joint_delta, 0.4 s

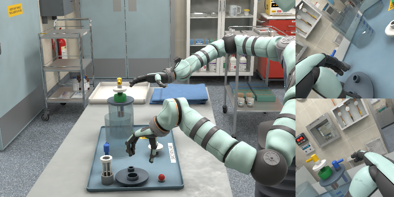R joints 83 59 -84 94 -35 -10 -148, 622 -49 180, 10 96 -24, 99 -11 0, 81, tips 13 -31 89, 18 110 90, 3 110 91. L joints 25 58 -4 108 77 -82 32, 534 353 77, 14 3 -99, -95 29 -13, 56, tips 13 -5 105, 18 -73 105, 3 -73 105. Torso joints 234. Base. Camera 222 1432 620, 25 -92 -30, -97 -25 -2

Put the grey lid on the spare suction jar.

R500501499502501499500500t500500500i500500500 L560511471329637485342499t500500500i500500500m500500500 B500500500
